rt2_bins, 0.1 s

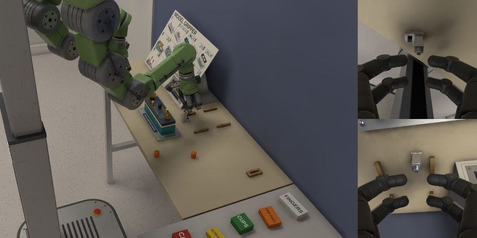R 524 8 73, 20 -2 -98, 7 100 0, 26, tips 19 -21 131, 18 21 131, -18 21 131, -18 -21 131. L 308 324 74, -16 -13 -98, 62 -78 0, 26, tips 18 21 131, 18 -21 131, -18 -21 131, -18 21 130. Base. Camera -173 -1188 1050, 38 70 -60, 90 -42 8

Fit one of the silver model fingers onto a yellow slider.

0 127 128 125 128 128 128 203 128 128 128 128 128 128 128 128 128 128 128 128 129 128 125 128 128 126 203 128 128 128 128 128 128 128 128 128 128 128 128 128 128 128
